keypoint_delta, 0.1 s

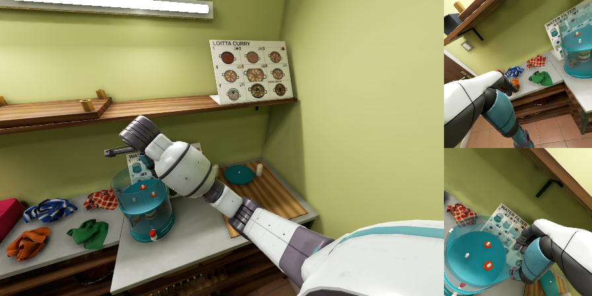R -276 424 534, 7 100 7, -34 -4 94, 43, tips 21 26 153, 33 90 154, 9 89 155. L -588 476 132, 0 100 0, 55 0 -84, 119, tips 21 13 152, 30 -130 154, 6 -130 154. Base. Head -33 31. Camera 762, 0 52 86, 100 0 0

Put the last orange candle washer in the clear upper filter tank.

R554504518490500498505500493t500500500i500500500m500501500 L501500500499499500499499500 B500500500
